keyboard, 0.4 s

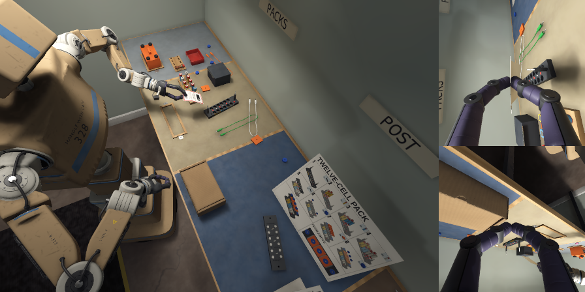R -206 883 346, 28 80 53, -88 0 47, 0, tips 0 -8 145, 0 6 146. L -157 856 798, 95 25 -18, -26 96 -7, 0, tips 0 4 145, 0 -7 146. Base. Camera 1869, 3 86 50, 100 -3 0

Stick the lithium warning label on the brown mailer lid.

L> a20 s127 e4 j1
